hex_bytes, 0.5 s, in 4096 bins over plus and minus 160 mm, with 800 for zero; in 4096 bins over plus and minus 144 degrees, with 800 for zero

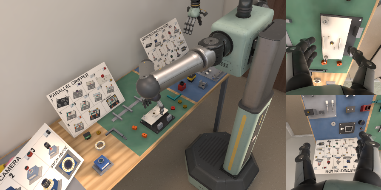R 280 755 1481, 0 100 0, -70 0 -72, 126, tips 0 -75 145, 23 74 147, 0 74 147, -23 74 147. L -23 1007 984, 0 100 -1, 72 -1 -69, 94, tips 0 57 145, 23 -55 147, 0 -54 146, -23 -55 147. Base. Camera 1098, -6 67 74, 100 9 0

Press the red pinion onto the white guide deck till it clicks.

8008008008008008000008008008008008008008008008008008008007EF80A69F8028017FF420800800800800800800800800800800800800800800800
